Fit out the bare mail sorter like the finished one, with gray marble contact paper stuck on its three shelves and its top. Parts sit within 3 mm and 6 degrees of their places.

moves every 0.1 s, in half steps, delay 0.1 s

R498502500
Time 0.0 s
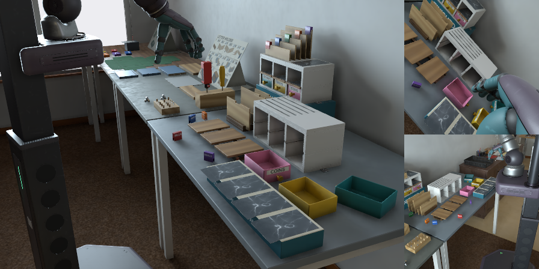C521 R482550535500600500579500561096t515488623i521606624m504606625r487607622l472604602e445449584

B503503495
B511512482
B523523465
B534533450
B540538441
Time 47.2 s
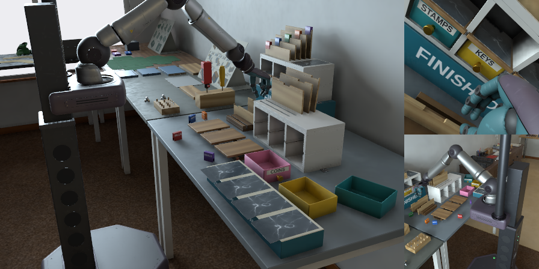C521 R562623689507600502593493537011t515534624i524560625m506560625r490540566l479539559e475518641

hold
Ri500502500
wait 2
R499504498
R500516500
R500532500500502500500
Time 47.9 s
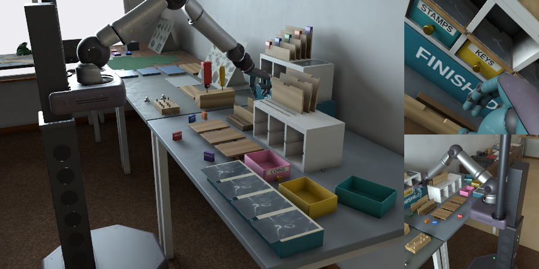C521 R562623689507600502593493537024t515527624i524566625m506566625r490540566l479539559e475518641

R498544501
R498548501
R497546499
R497540499
R497528499
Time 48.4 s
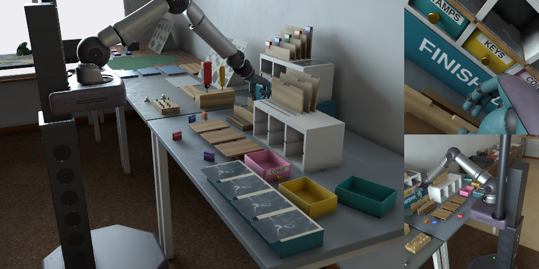C521 R562631689507600502593493536024t515527624i524566625m506566625r490540566l479539559e477522645

hold
hold
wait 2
Rt500504500i500496500m500495500
hold
Rt500504500i500496500m500495500
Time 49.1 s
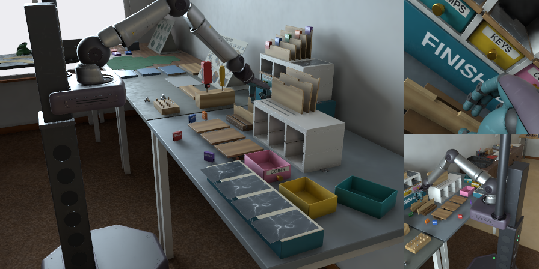C521 R562634689507600502593493536023t515528624i524566625m506565625r490540566l479539559e477524647

Rt500504500i500495500m500495500
Rm500495500
Rt500503500i500495500m500495500
Rt500503500i500495500m500495500
Rt500504500i500495500m500495500
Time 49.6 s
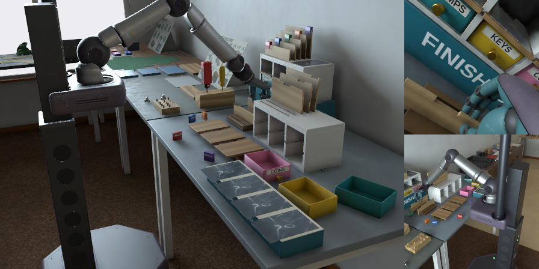C521 R562634689507600502593493536009t515534624i524559625m506557625r490540566l479539559e477524647

Ri500495500m500495500
Rt500499500i500495500m500500499
Rt501505498i499498499m500497498
Rt501512496i498496498m499495497r500500497l500500498
Rt502519494i498495497m499492497
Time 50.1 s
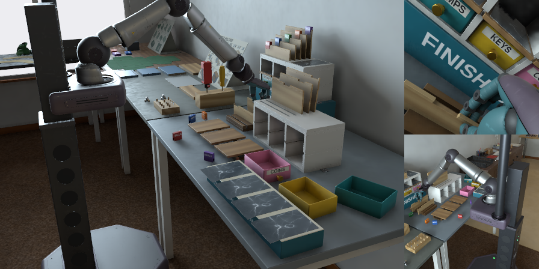C521 R562634689507600502593493536004t515534624i524553626m506554625r490540566l479539559e477524647

Rt502517494l501500497
R497488499i499493497m500491496r500500497l501501497
R497468499r500500497
R499438498l500500498
R498410496r500500497l500500498
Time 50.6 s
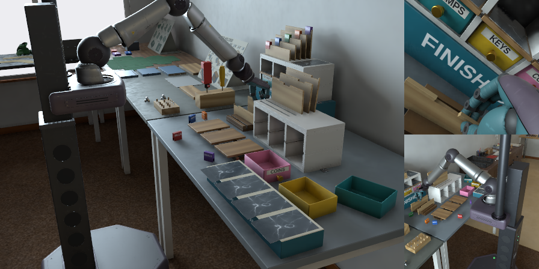C521 R562632689507600502593493536001t515537624i524553625m507553625r490540561l479540555e477523647

R490390496495500498500
R473380492485500491500
R455386486476500484500r500501498l500501498
R442398474467502479500
R440412454464504476500
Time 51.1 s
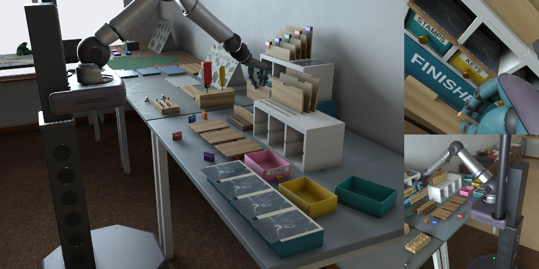C521 R559611688511599496593491536001t516537624i524553625m507553625r491540559l479540553e467508645

R444422432461504475500t501515494r499501499l500501499
R455434408466502475500
R469448389474502478500
R487462374484502483500t501515495r500501499
R504474368493500488500e464504539
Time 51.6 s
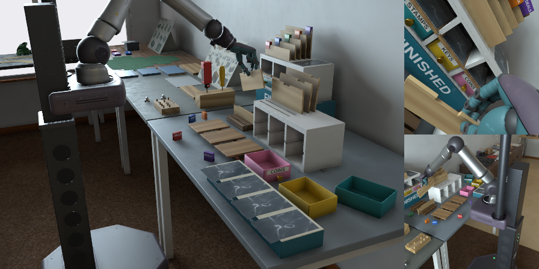C521 R549594673528592472591484538001t516537624i524553625m507553625r490541557l478542551e443497662

R518482365501500493500e499510518
R530488364509500496500e531504485
R539494365517500499500e556496447
R551496366524498501500e572492418
R557500370528496504500e582500405
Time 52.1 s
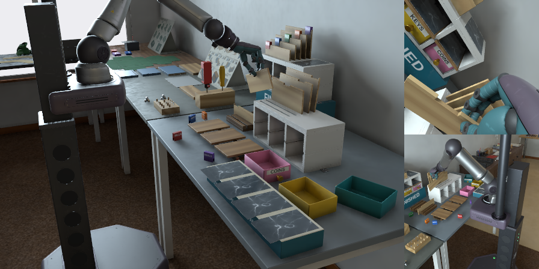C521 R554589646533591473590478537001t516537624i524553625m507553625r490542556l478542551e443499666

R562502377532496504500e588512403
R558510394530496505500
R549518415528496504500
R533520443520498502500
R516514470
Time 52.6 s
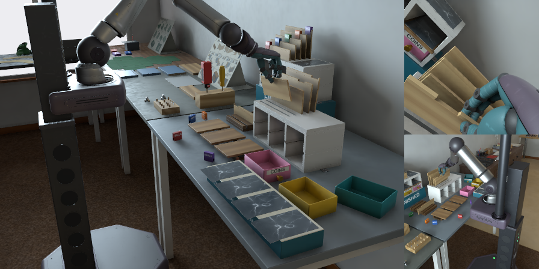C521 R566590623530595494590474535001t516537624i524553625m507553625r490542556l478542551e461503648

R504508490
R499502498
hold
hold
R500506500495496498500
R503512501492492497500t500515494i499494497m498491495r500501499
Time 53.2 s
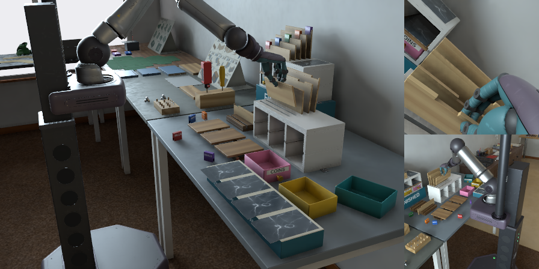C521 R568592619530595499590472534001t516537624i524553625m507553625r490542556l478542551e465505645

R501518502
R500520500496496500500
R495518498
R493514499498498501500
R493512499500496504500
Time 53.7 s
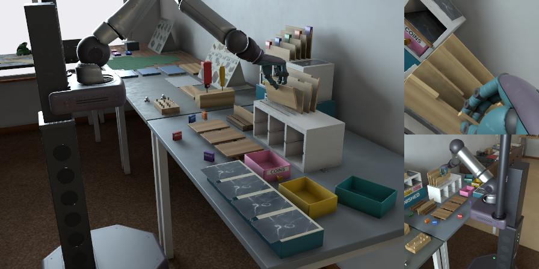C521 R569595619531595496589473538001t515537624i524553625m506553625r490543556l478542551e466507645

R498510501498496510500
R503508507495498515500
R507508512494502516500
R505506517495504515500
R501508517500506511500
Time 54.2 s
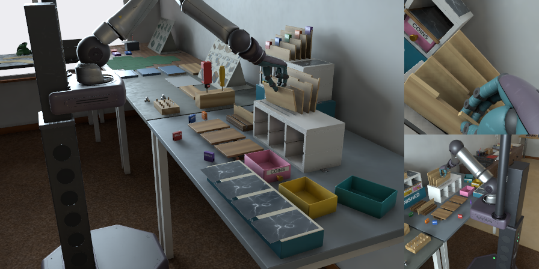C521 R569597620524597494590480540001t515537624i524554625m506553625r490543556l478542551e467508646

R499510509505504507500
R499514498510500502500
R499516492513498495500
R498514490515498485500
R496512491517498478500
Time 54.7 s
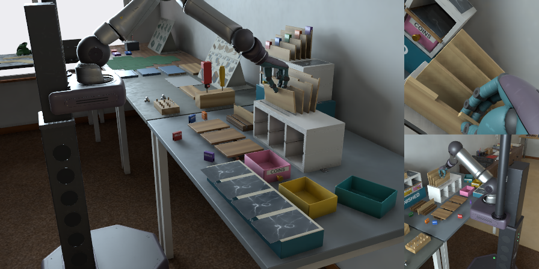C521 R569599622519598497591483538001t515537624i524553624m506553625r490543556l478542551e469510646

R497508493517500473500
R497508493516500472500
R498508494515500472500
R502508495513498475500
R505506496510498478500
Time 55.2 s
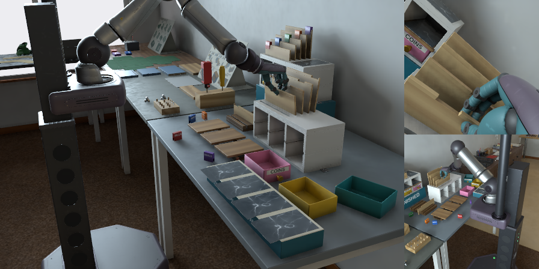C521 R570601620536593508586463535001t515537623i524554625m506553625r490543556l478542551e470510640

R505506496507500486500
hold
hold
hold
hold
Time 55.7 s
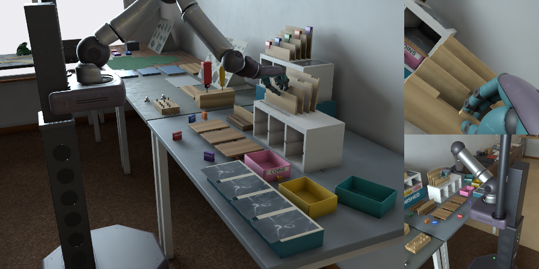C521 R571601620545588513582454533001t515538623i525555625m506554626r490543556l478542551e472512639

Rt500507498i498496499m500494497
Rt500499500i500499500m500499500
Rt500498500i500502500m500502500
Rt500497500i501502499m500502499
Rm500502499
Ri500501500
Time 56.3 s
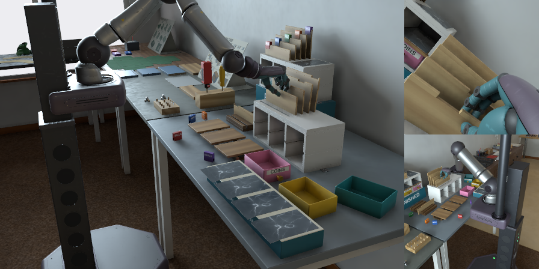C521 R571601620545588513582454533006t515536623i525557625m506557626r490543556l478542551e473512639

R496490500
R490472498
R482456499499500498500t500501500i499501500m500503500r500499502l500499502
R470446506497500497500t500500501r500498506l500499503
R452458526493502494500t500499501m500502500r500499504l501497504
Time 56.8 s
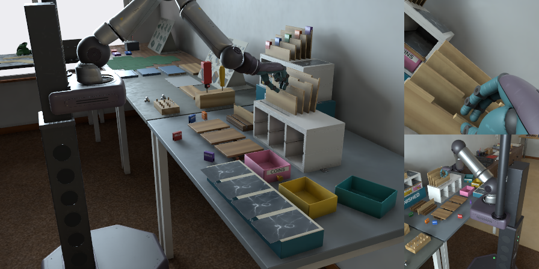C521 R569597620545588513582453533008t515536623i525558625m506559626r490542557l478541552e471509639

R434480555487504490500i500501500r500498504l501499505e435452553
R423508580483504490500r500499505l500500503e433464573
R421526596482504492500i500501500l500500503e433476584
R425536600484504498500r500501503e434484581
R432542602486504504500r500500502l501499502e437490578
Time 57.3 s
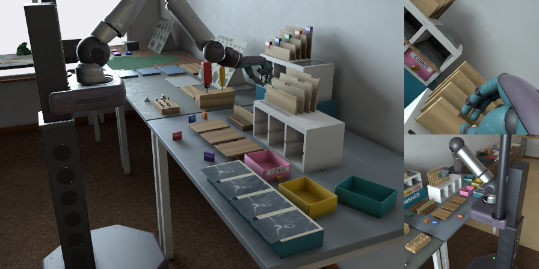C521 R556594633551586503580452536010t515535624i524560625m506560626r490540564l478540558e459502649

R442546604489504511500e442494569
R451550607492502516500
R463554609497502523500
R474556610501502528500
R487560609503502533500
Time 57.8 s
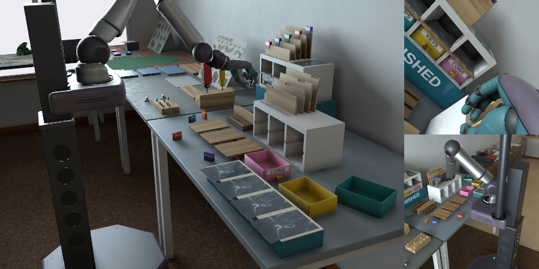C521 R545605656542591496585462537010t515535624i524560625m506560626r490540566l479539559e449502665

R494566606505500537500
R504570598507498538500
R511576589509498537500
R514572570509500533500
R513564547506500526500
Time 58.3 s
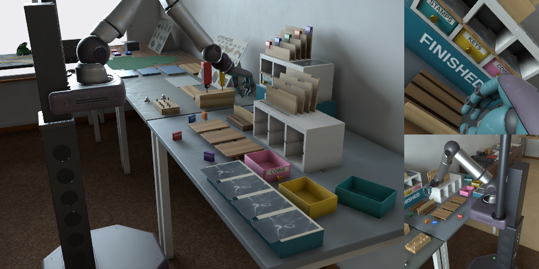C521 R544620678516599500592485536010t515535624i524560625m506560626r490540566l479539559e455505661

R508548525504500516500
R502528510503500507500
hold
hold
hold
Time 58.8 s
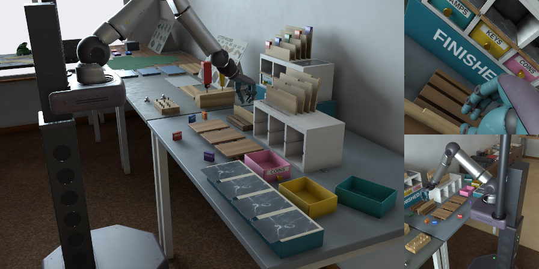C521 R545627683507600502593493536010t515535624i524560625m506560626r490540566l479539559e465510654

hold
hold
hold
R497504499
hold
hold
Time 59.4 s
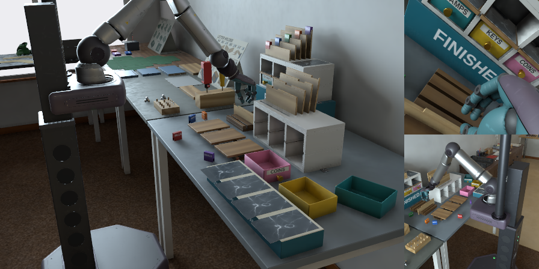C521 R545627682507600503593493536010t515535624i524560625m506560626r490540566l479539559e465510654

hold
hold
Rt500493500i500506500m500506499
hold
hold
hold
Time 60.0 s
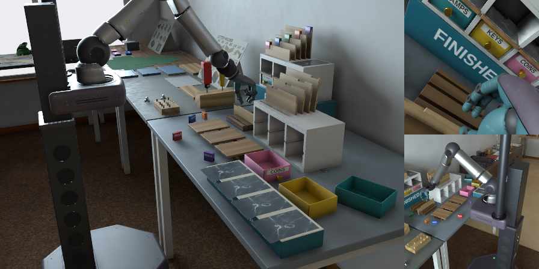C521 R545628683507600503593493536021t515529624i524565625m506565625r490540566l479539559e465510654

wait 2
R499510498
R498524496
R498540496
R498546496
R499546498
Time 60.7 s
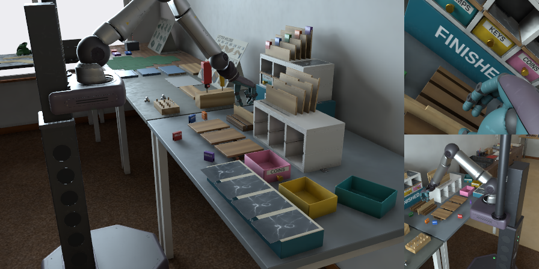C521 R545631682507600503593493536023t515528624i524566625m506566625r490540566l479539559e466512656

R499542498
R499534498500500500500
R497522499
hold
hold
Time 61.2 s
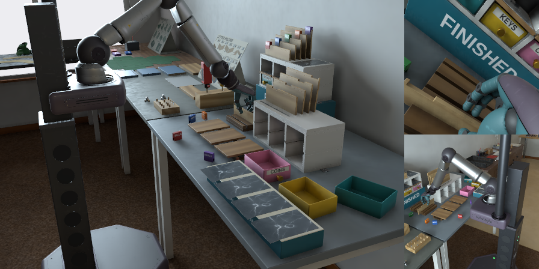C521 R545639682506600503593493536023t515528624i524566625m506566625r490540566l479539559e468518660

hold
Rt500504500i500496500m500496500
hold
Ri500496500
Rt500503500i500495500m500496500
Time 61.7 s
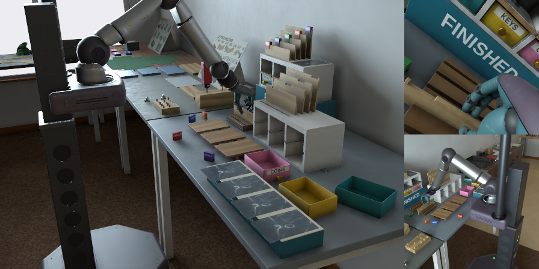C521 R545639682507600503593493536017t515531624i524563625m506563625r490540566l479539559e468519660

Rt500503500
Ri499495500m500496500
Rt500503500i499495500m500496500
Rt500503500i500495500m500496500
Rt500503500i500495500m500496500
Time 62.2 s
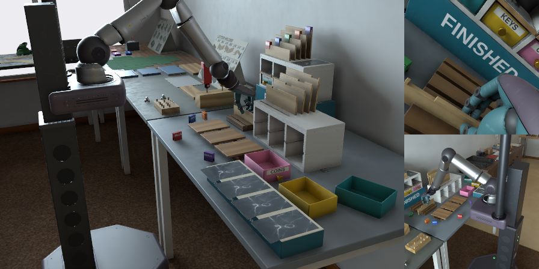C521 R545639682507600503593493536007t515535624i523556625m506558625r490540566l479539559e468519660

Rt500503500i500495500m500496500
Rt500499500i500500499m500496500
Ri500500499m500498500
Rt501507498i499496498m500499499
Rt502515496i498492498m500497498r500500497l500501498
